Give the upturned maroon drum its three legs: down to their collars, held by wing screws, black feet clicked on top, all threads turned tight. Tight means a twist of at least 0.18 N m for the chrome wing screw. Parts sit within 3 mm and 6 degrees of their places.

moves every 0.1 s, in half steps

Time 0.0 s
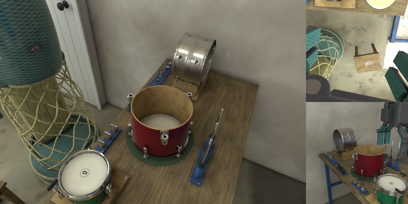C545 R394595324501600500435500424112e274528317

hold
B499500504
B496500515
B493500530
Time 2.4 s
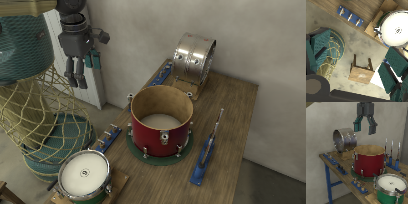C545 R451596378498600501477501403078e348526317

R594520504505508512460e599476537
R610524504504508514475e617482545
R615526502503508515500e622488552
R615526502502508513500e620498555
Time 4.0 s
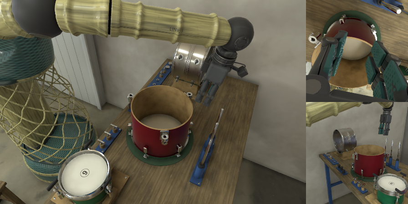C545 R550618381488599504456499410044e435546371

R600520501491504479500
R575514501492502482500
R548510499494502485500
R523502497496502491500
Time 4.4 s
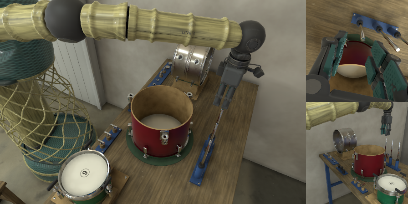C545 R564621381499600500454500411044e445556385

hold
hold
hold
hold
hold
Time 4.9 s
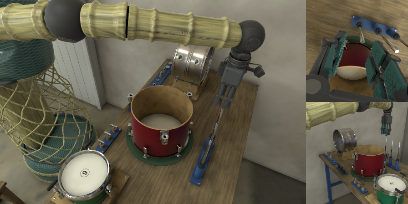C545 R565621380500600500454500411044e445556385

R498508499500500500496
R497520498
R496538495
R494552494500500500490e496520479
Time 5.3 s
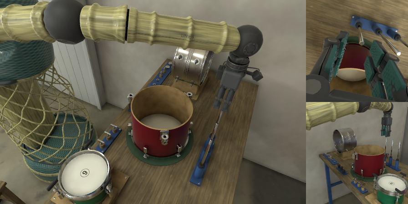C545 R564625380500600500454500411040e444557383

R494564494
R497568496
R498566499
R499554502501500498492
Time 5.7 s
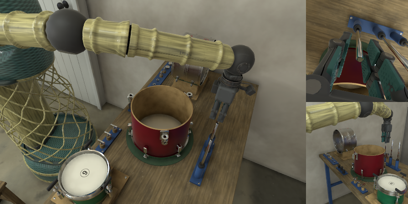C545 R563640379500600500454500411030e445564381

R499538502
R500522500500500500500
R499510502
hold
